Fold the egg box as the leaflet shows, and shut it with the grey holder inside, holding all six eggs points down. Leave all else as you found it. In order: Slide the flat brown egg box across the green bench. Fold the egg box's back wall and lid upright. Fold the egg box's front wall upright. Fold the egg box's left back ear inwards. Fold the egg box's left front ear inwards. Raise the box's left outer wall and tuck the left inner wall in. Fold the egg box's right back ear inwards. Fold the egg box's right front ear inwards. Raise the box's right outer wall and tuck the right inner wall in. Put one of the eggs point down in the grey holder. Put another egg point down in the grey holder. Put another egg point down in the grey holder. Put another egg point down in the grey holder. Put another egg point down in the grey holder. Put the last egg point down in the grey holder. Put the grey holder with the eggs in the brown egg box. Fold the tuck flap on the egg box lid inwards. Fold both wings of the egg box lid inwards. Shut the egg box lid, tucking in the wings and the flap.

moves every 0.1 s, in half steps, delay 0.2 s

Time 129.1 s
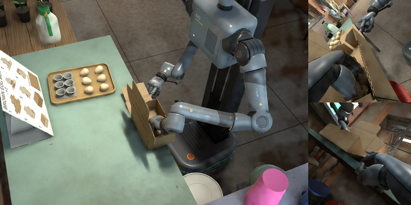C550 R509833540460564435467423445000t536577595i529609621m506540564r487538559e583780645 L518821474489599493551500414031t517477623i526429624m506430625r485429621e621771459

R468424469503482497500
R477450477503488497500i500503499 Lt503499501
R488482489
Ri500503499
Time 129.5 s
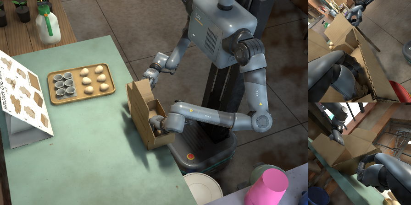C550 R503816536469565431473424441000t536577595i529608621m506540564r487538559e571779653 L518821474489599493551500414031t517477623i526429624m506430625r485429621e621771459

Ri500503499
Li501490502
hold
L500534503505494491500
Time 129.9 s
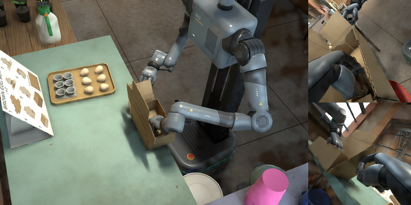C550 R503813535470566431474424440000t536577595i529610621m506540564r487538559e568779654 L518820474489599493551499414031t517477624i526429624m506430625r485429621e621771459

L499532501507484480500t503500500
L497528503507480474500
L497526503507478474500
L499522504505478473500i501487502
